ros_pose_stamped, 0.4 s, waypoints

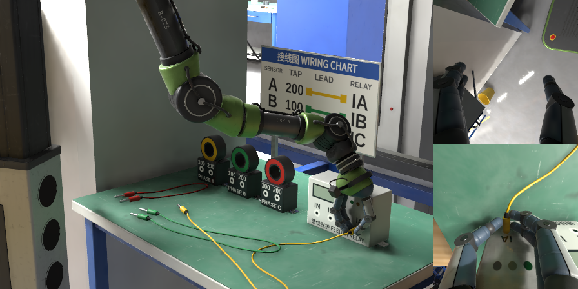R 312 -670 50, 3 -2 -100, 45 90 0, 10, tips 0 -14 145, 12 13 146, -12 14 147. L 287 219 137, 40 0 -92, -92 0 -40, 126, tips 0 75 145, 12 -74 147, -12 -74 147. Base. Camera -1151 -805 681, 91 30 -28, 31 -95 0
right_pose: {position: {x: 0.3122, y: -0.6701, z: 0.0500}, orientation: {x: 0.229, y: 0.973, z: -0.005, w: 0.017}}
right_gripper: {position: 0.0103}
right_thumb: {thumb_x: 0.0000, thumb_y: -0.0136, thumb_z: 0.1445}
right_index: {index_x: 0.0115, index_y: 0.0135, index_z: 0.1463}
right_middle: {middle_x: -0.0115, middle_y: 0.0142, middle_z: 0.1467}
left_pose: {position: {x: 0.2866, y: 0.2189, z: 0.1373}, orientation: {x: -0.691, y: 0.693, z: -0.142, w: 0.144}}
left_gripper: {position: 0.1261}
left_thumb: {thumb_x: 0.0000, thumb_y: 0.0752, thumb_z: 0.1454}
left_index: {index_x: 0.0115, index_y: -0.0741, index_z: 0.1465}
left_middle: {middle_x: -0.0115, middle_y: -0.0741, middle_z: 0.1465}
base: {forward: 0.0000, left: 0.0000, turn_left: 0.000}

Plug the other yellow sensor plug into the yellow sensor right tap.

right_pose: {position: {x: 0.3114, y: -0.6695, z: 0.0499}, orientation: {x: 0.229, y: 0.973, z: -0.005, w: 0.018}}
right_gripper: {position: 0.0199}
right_thumb: {thumb_x: 0.0000, thumb_y: -0.0189, thumb_z: 0.1453}
right_index: {index_x: 0.0115, index_y: 0.0179, index_z: 0.1471}
right_middle: {middle_x: -0.0115, middle_y: 0.0179, middle_z: 0.1468}
left_pose: {position: {x: 0.2863, y: 0.2191, z: 0.1373}, orientation: {x: -0.692, y: 0.693, z: -0.142, w: 0.144}}
